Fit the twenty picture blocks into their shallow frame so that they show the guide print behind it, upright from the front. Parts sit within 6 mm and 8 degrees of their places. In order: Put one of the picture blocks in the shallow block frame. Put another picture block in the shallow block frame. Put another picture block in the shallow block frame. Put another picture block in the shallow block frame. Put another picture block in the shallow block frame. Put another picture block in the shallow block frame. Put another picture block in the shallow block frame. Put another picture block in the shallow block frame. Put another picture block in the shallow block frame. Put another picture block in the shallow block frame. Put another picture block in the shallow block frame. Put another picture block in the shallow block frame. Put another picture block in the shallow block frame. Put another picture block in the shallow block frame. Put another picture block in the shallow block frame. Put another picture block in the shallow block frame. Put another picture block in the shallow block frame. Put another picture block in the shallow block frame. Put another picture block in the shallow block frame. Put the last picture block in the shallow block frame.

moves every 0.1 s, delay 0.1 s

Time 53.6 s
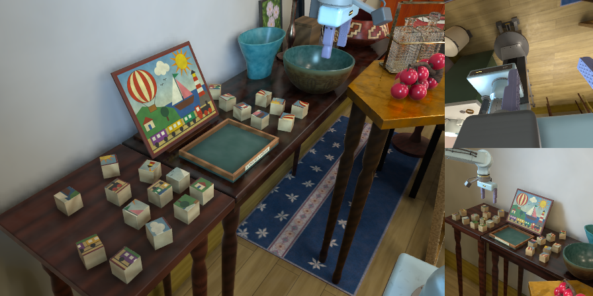C534 R553571432499600501556500583072e592507361

hold
B505500500
B518500500
B533500500
B542500500
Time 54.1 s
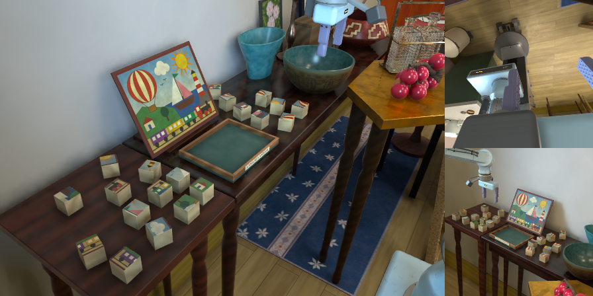C534 R549570434499600501557500582072e589507363

B542500500
B533500500
hold
hold
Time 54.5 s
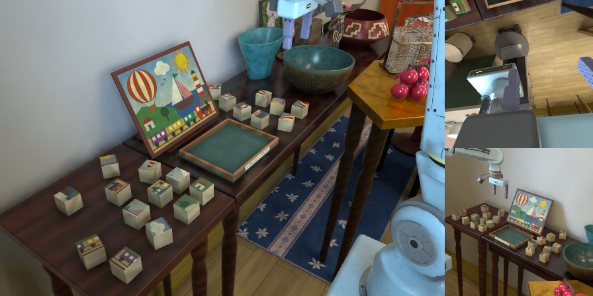C534 R535571444500600500556500583072e574507373

hold
hold
hold
hold
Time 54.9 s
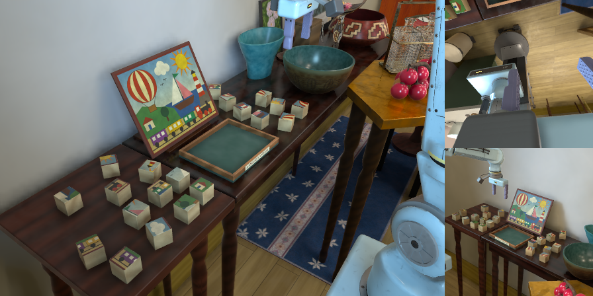C534 R536571444499600501557500583072e575507373

hold
R501503505500500500477
R504506511
R507513520
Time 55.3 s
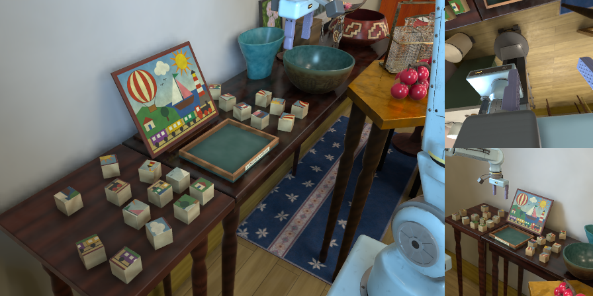C534 R537571445499600501556500583068e575508373

R510520529
R513529538
R515535543
R516540545500500500500
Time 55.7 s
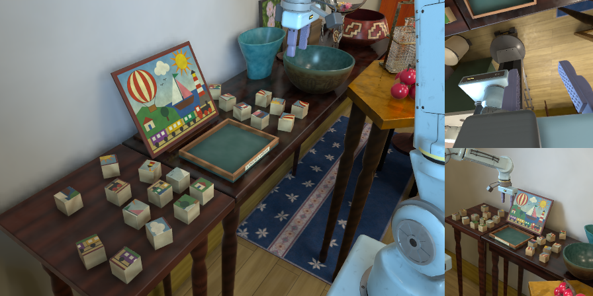C534 R541582459500600501556500583049e572511383

R516542546
R517544547500500500500
R516543545
R516545546
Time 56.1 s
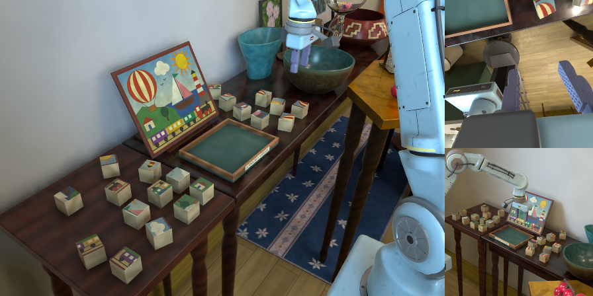C534 R548600479500600500556500583049e569520403

R516545546
R516544545
R515543545
R513538541
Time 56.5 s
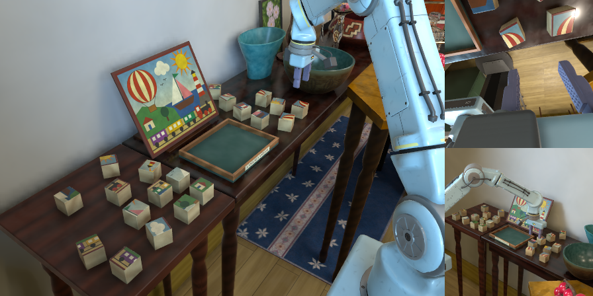C534 R555620500500600500556500583049e568536423

R511530533
R508520523
R504512514
R501505506
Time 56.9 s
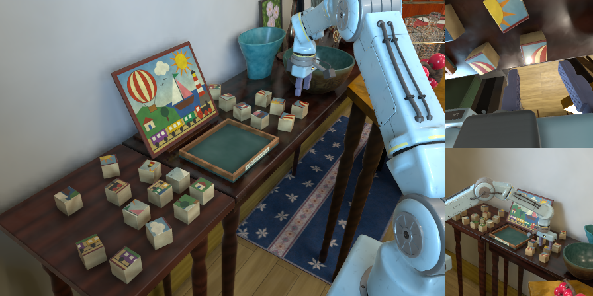C534 R559631512500600500556500583049e570552436

R501502502500499500500
R500500501
hold
hold
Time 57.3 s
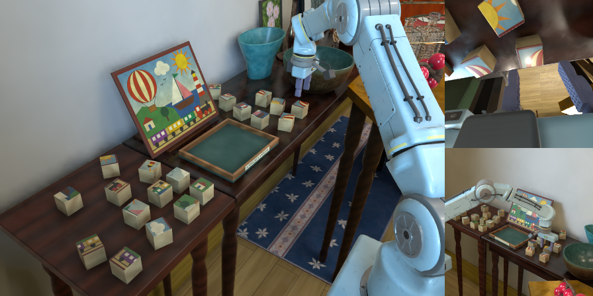C534 R559632514500600500556500583049e570554438

R500503498
R500508498
R499514498
R499519498
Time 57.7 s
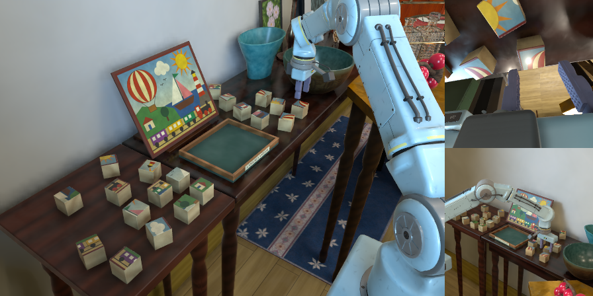C534 R559636513500600500556500583049e570555438

R500521498
R501521499
R501517501
R501511501
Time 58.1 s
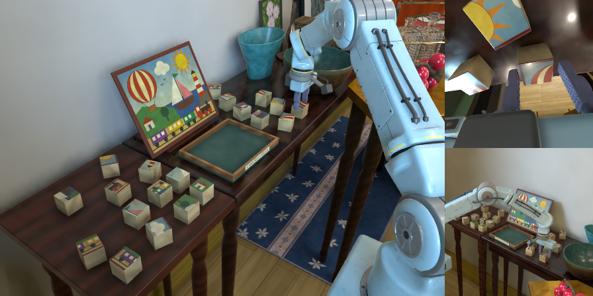C534 R559644513500600500556500583049e570557440

hold
R500501500
hold
hold
R500500500500500500460
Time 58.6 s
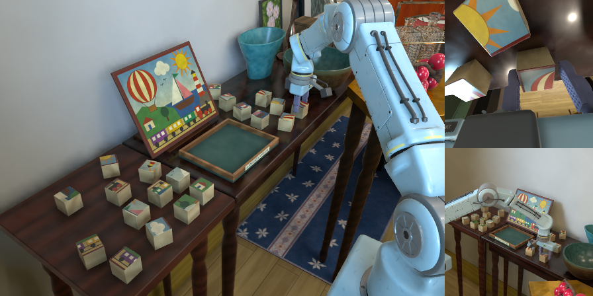C534 R559645513500600500556500583049e570559441

R500500500500500500460
R500500500500500500460
R500500500500500500460
R500500500500500500490
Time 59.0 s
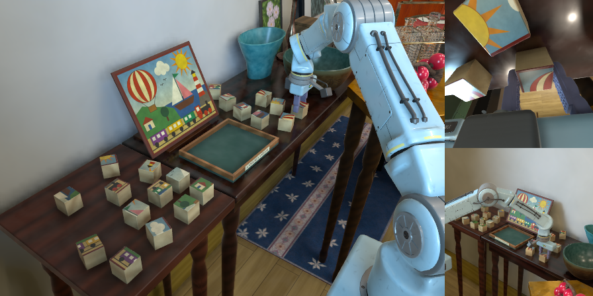C534 R559645513500600500556500583039e570559441

R500500500500500500490
R500499500500500500490
R500493500
R499485500
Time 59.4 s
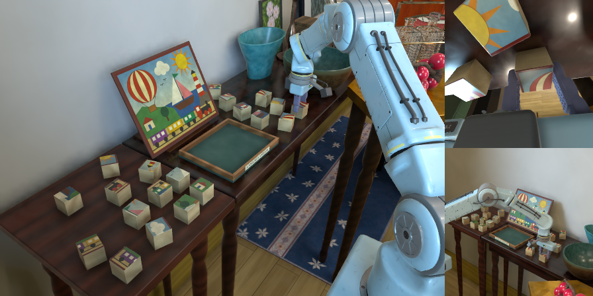C534 R559645513500600500556500583038e570559441

R496474496
R491467490
R481471480
R472481472
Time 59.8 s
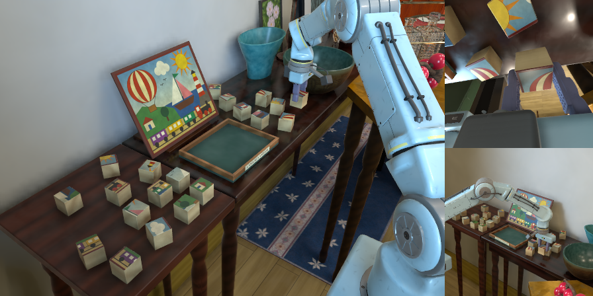C534 R556633510500600500556500583038e569552437

R464491465
R458497461500501500500
R453500459
R453500461
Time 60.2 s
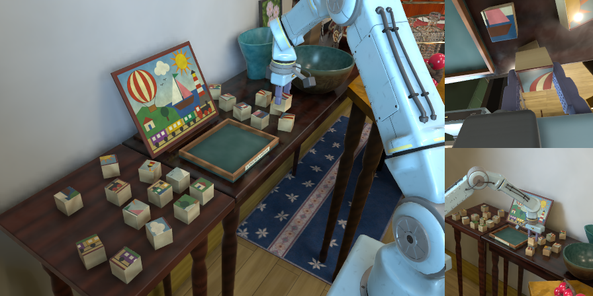C534 R540630493500600501556500583038e562541426

R452500462500501499500
R450500463
R448500464
R448500466
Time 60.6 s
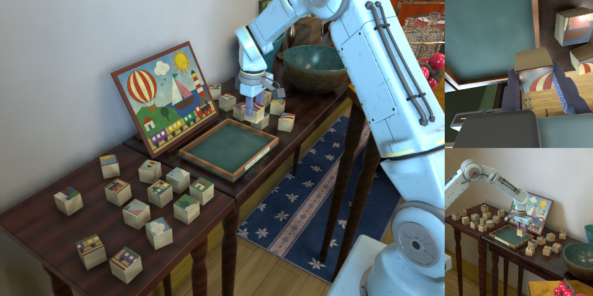C534 R518630476500600501557499582038e551536416

R446501467500501500500
R445502468
R449503472
R457503478
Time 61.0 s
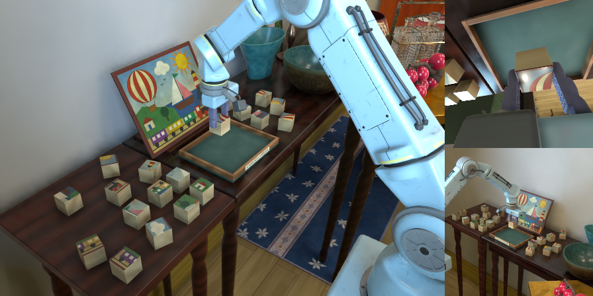C534 R492631460501600501558499581038e536537407

R469502485
R482501491
R492500496
hold
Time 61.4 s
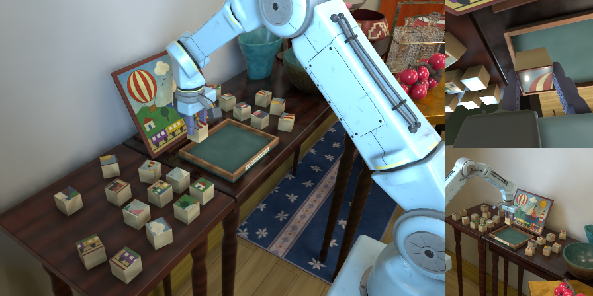C534 R483631455500600500558499581038e531539404

hold
R501500501500501500500
hold
hold
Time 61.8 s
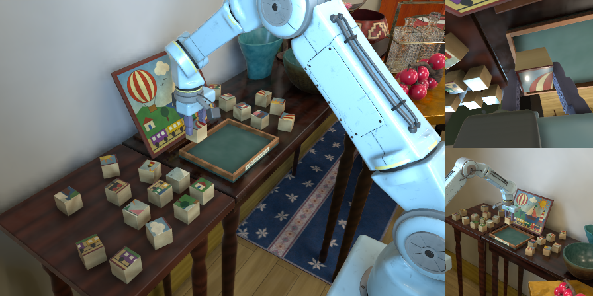C534 R483631455500600500559499581038e531539404

R499504501
R499509502
R499516501
R500521500
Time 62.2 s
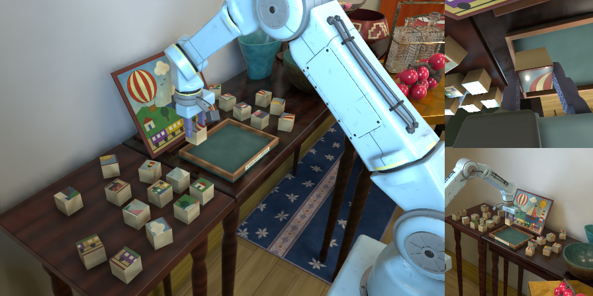C534 R482635456500600500559500581038e529541405

R499523500
R498519500
R496513499
R494508499
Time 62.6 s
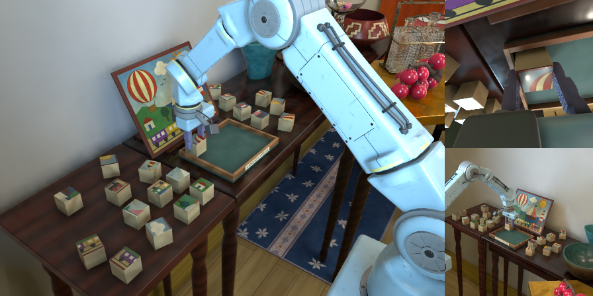C534 R482643456500600500559499581038e527544407

hold
R499502499
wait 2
R499502499499500500511
hold
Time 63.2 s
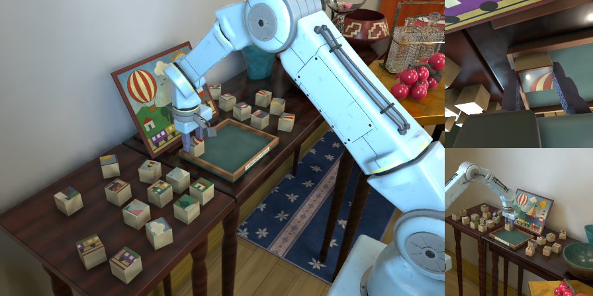C534 R481644456500600501559499581038e526546407

hold
hold
R501496500
R500491499
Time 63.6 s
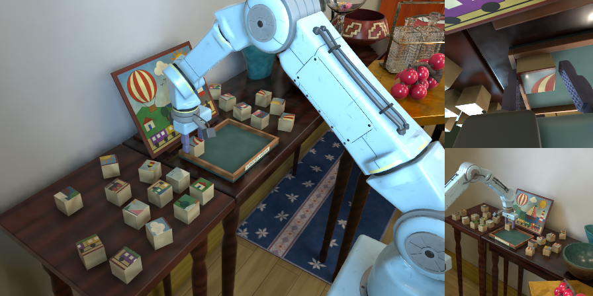C534 R480645455500600500559500581049e526546408

R499484499
R499476500
R501475501
R502481501500501500500
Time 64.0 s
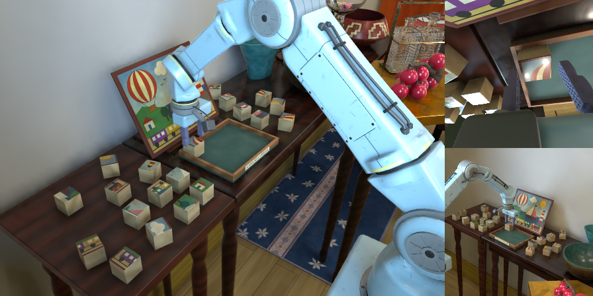C534 R480638455500600500559500581049e528543406

R508489506500505500500
R518495512500511500500
R531498520500518500500
R542499527500523500500
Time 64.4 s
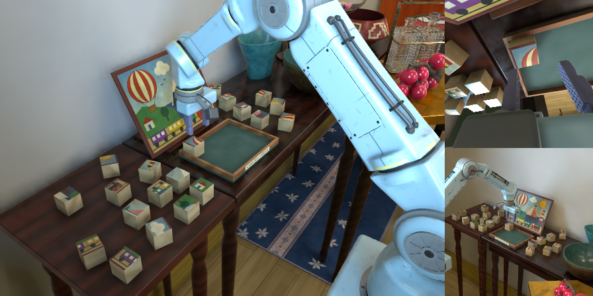C534 R484632458500600500566500575049e531540405

R550499532500528500500
R552499534500530500500
R553499535500530500500
R553500535500529500500
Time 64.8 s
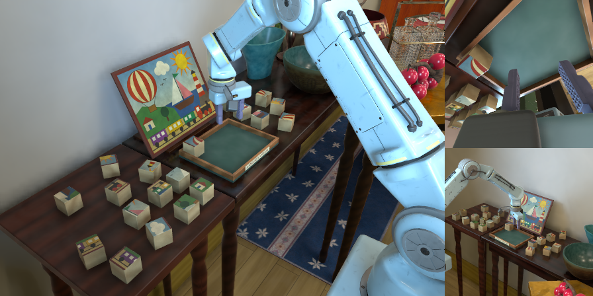C534 R507631473500600500592500538049e540538412

R552503535500529499500
R552506536500530499500
R550509534500529500500
R545511530501525500500
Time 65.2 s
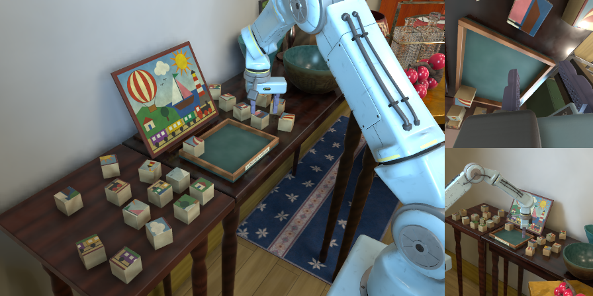C534 R527633487500600500600500499049e545542419

R535511523501520500500
R522508515500513500500
R512503508500507500500
R504501503
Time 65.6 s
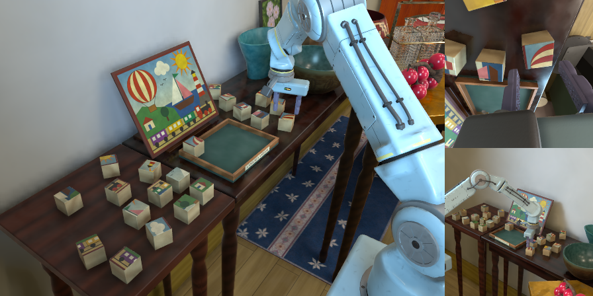C534 R543637498500600500595500469049e550547427

hold
hold
R500500500
R500502500
R500506500
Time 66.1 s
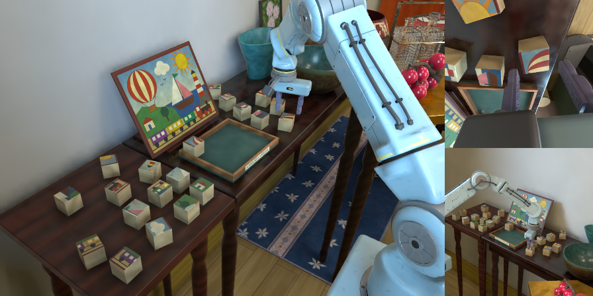C534 R544637499500600500594500467049e550548427

R500511500
R501517500
R501518500
R501513499
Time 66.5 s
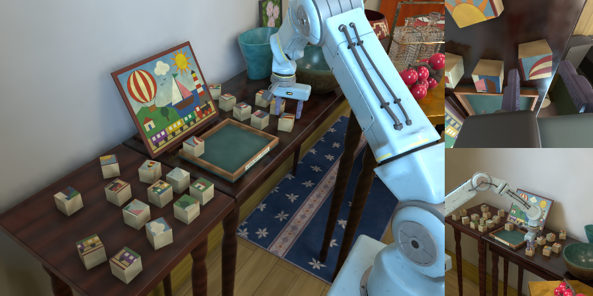C534 R544643499500600500594500467049e550551429

R501507499
hold
hold
hold
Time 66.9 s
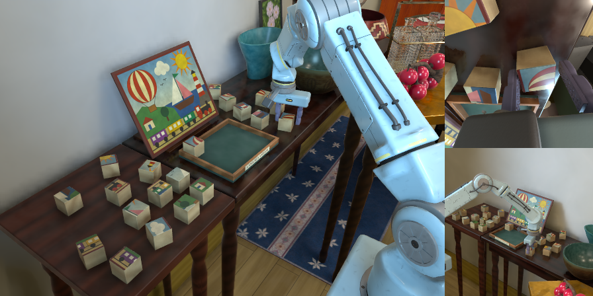C534 R544646499500600500594500467049e550552430

R500500500500500500460
R500500500500500500460
R500500500500500500460
R500500500500500500460
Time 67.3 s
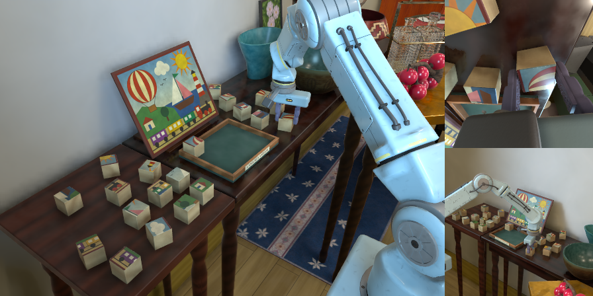C534 R544646499500600500594500467039e550552430

R500500500500500500490
R500500500500500500490
R499496500500500500490
R498489498
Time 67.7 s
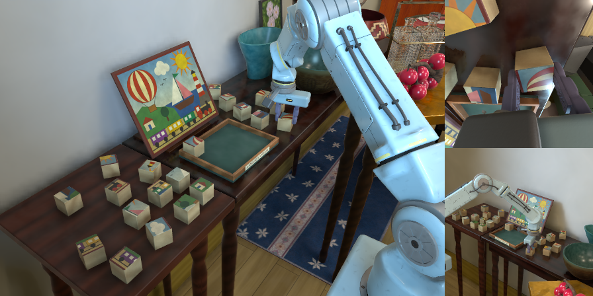C534 R544646499500600500594500467038e550552430

R491479491500501500500
R480469480500503500500
R467469471500505499500
R456476465500507499500
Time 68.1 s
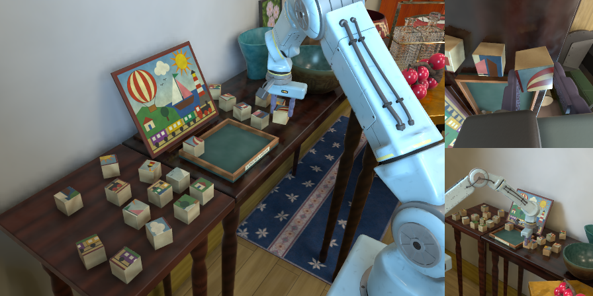C534 R538635493499600501593501464038e548545424

R450486465500508500500
R447495467500508500500
R446500473499508500500
R444502478499507500500
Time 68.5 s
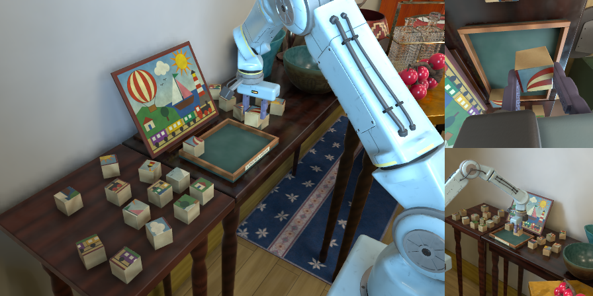C534 R516630477500600501588500453038e537539410

R446502485500507500500
R449503490500507500500
R458503495500506500500
R471502498500504500500
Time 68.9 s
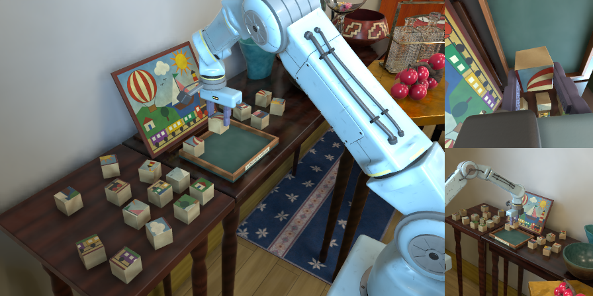C534 R491631471500600500582500443038e523546404

R485501500
R495500500
hold
hold
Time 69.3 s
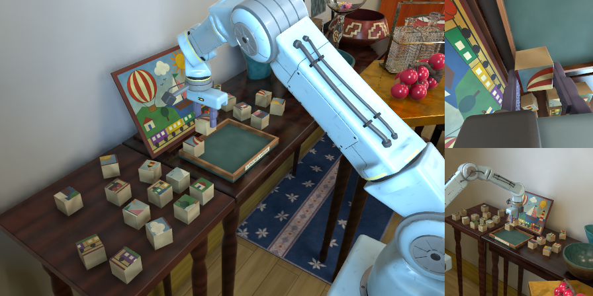C534 R487631470500600500581500442038e521548404

hold
hold
R501505500
R501510500500501500500
R501516501
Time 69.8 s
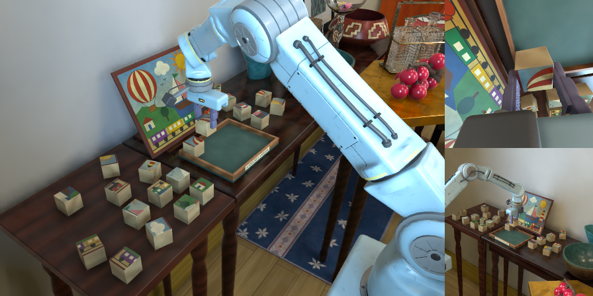C534 R488633470500600500581500441038e520549404

R500520500
R498521499
R497520499
R496513499
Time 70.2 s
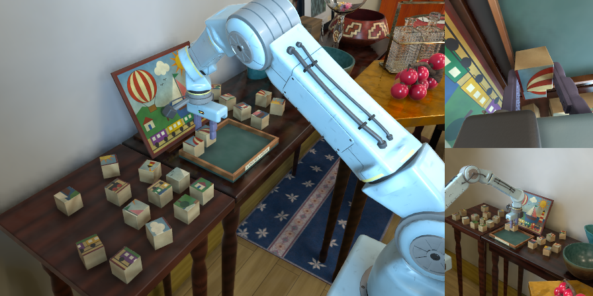C534 R487641470500600500581500441038e519552406

R495507498
R496502498
hold
hold
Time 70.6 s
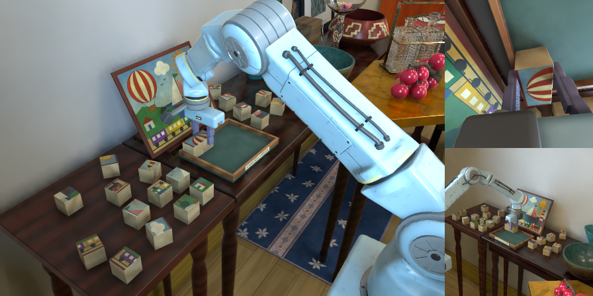C534 R486644470500600500581500441038e517554406

R500501500500500500510
hold
hold
hold
R499496501
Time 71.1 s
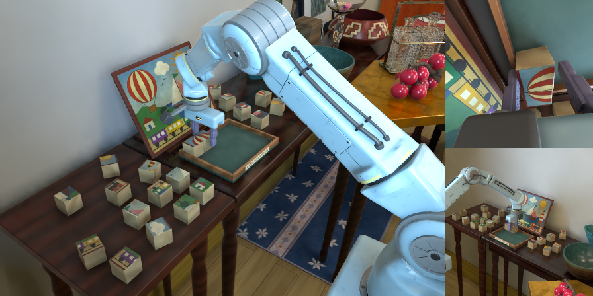C534 R485644470500600500581500441048e517554406

R499490501
R499483501
R499475501
R499475497500502500500
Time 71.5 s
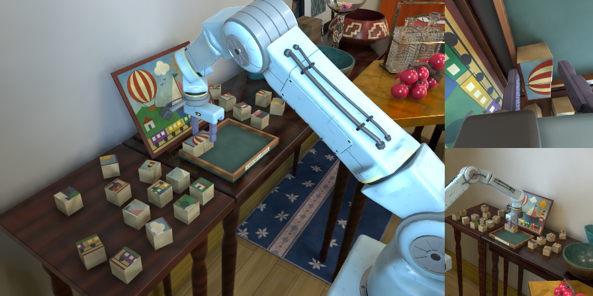C534 R485640470500600500581500441048e518552405

R499480490500506500500
R498488479500514500500
R496495466501523500500
R494499453501531500500
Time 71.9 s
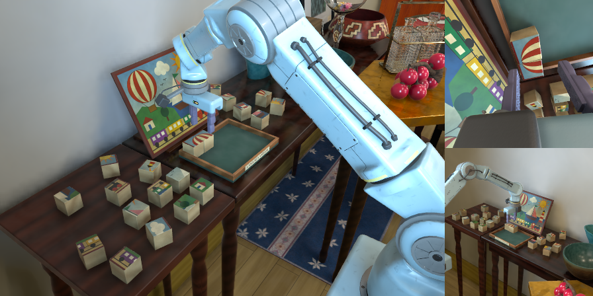C534 R485631465500600500574500432048e519546400

R493500444500537500500
R494500438500541500500
R494500437500543500500
R493500436500543500500
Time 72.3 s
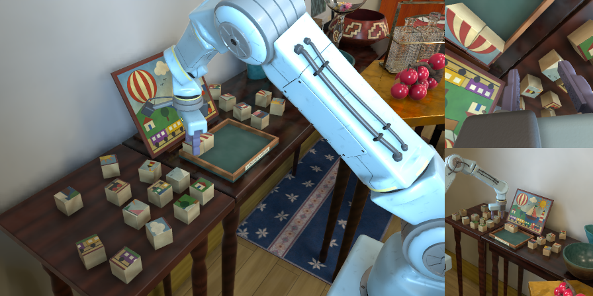C534 R482631438499600501521501402048e514538373

R493500437500543500500
R493502438500543499500
R493506437500543500500
R493509440500540500500
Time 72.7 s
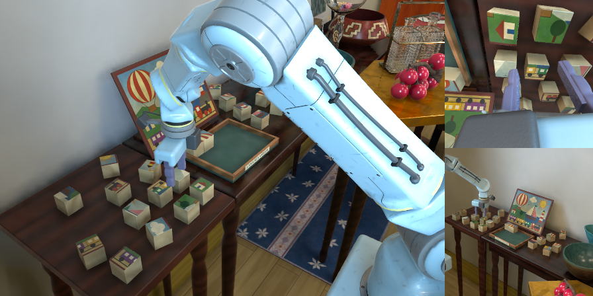C534 R480632414499600501464500407048e512537353

R495511449500535500500
R496511460500527500500
R497507475500517500500
R498504487500509500500
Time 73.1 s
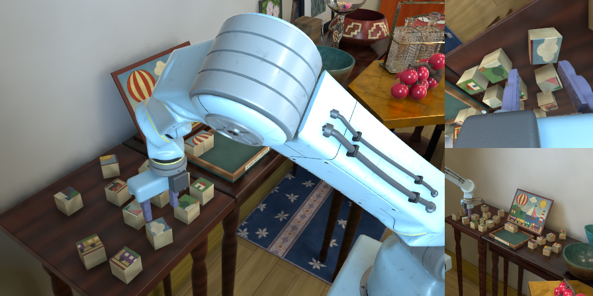C534 R478636390499600501420500440048e511542329

hold
hold
hold
R499504500
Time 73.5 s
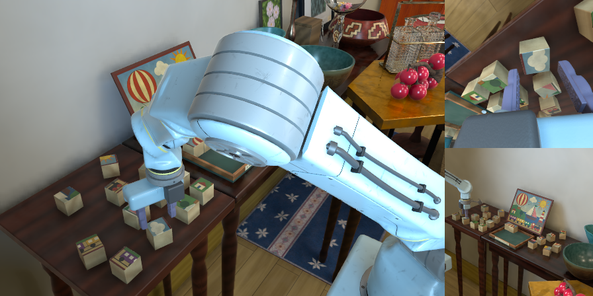C534 R477637388499600501417500444048e511542327

R499509500
R499515500
R499518500
R499516500
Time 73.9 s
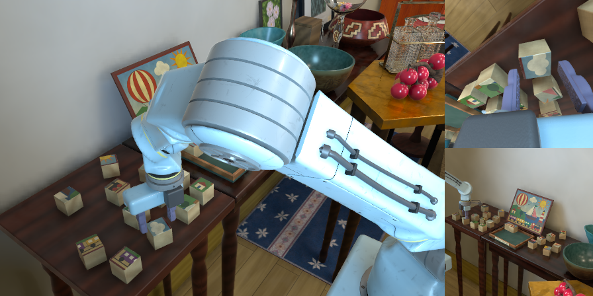C534 R477641388499600501417500444048e509544328

R499510499
R500505499
hold
R500500500
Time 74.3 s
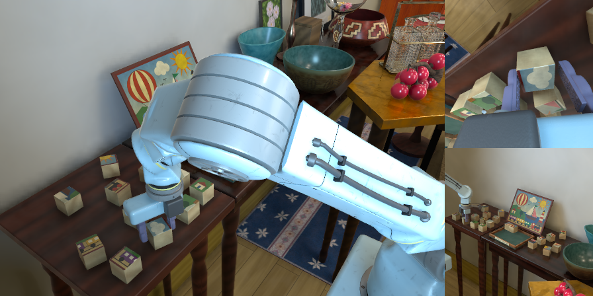C534 R477646387499600501417500444048e507547328

hold
R500500500500500500460
R500500500500500500460
R500500500500500500460
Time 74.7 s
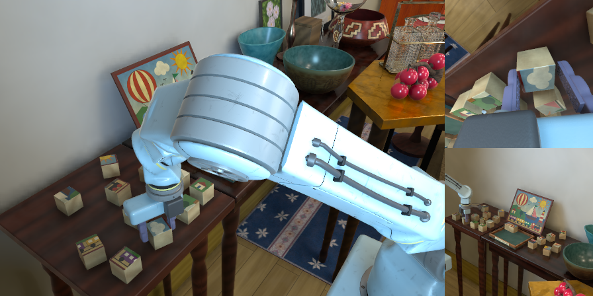C534 R477646387499600501417500444043e507547328

R500500500500500500461
hold
hold
R500499500
